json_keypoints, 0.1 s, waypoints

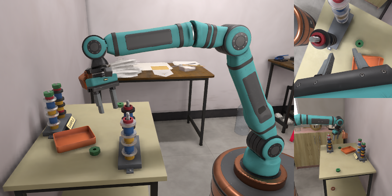R 818 233 161, -19 19 -96, 71 71 0, 53. Camera 669 1002 489, 0 -94 -35, -100 0 -1
{"arm": {"points": [840.4, 210.9, 276.8, 792.3, 207.6, 161.1, 843.8, 258.9, 161.0]}}

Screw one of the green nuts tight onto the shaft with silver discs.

{"arm": {"points": [861.2, 259.5, 237.1, 829.3, 236.7, 118.0, 868.4, 298.0, 118.0]}}
